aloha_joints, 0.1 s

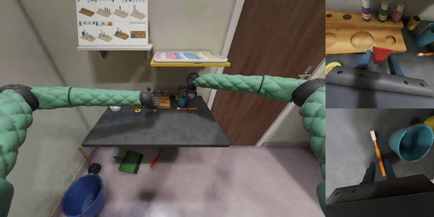R joints 97 41 -101 94 -91 79 -37, 865 -198 51, 10 1 -99, 99 0 10, 26. L joints 93 40 -103 113 38 -59 -103, 851 62 63, 74 -20 -64, -26 -96 -1, 49. Torso joints 536. Base. Head 0 34. Camera 152 -1 512, 82 0 -57, 0 -100 0
[1.628, 0.694, -1.800, 1.971, 0.657, -1.021, -1.793, 0.44, 1.684, 0.714, -1.765, 1.644, -1.582, 1.372, -0.640, 0.24, 0.536, 0.000, 0.000, 0.000, 0.000, 0.602]

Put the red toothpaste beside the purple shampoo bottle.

[1.629, 0.694, -1.800, 1.971, 0.660, -1.022, -1.794, 0.37, 1.684, 0.714, -1.765, 1.644, -1.582, 1.372, -0.640, 0.24, 0.536, 0.000, 0.000, 0.000, 0.001, 0.602]
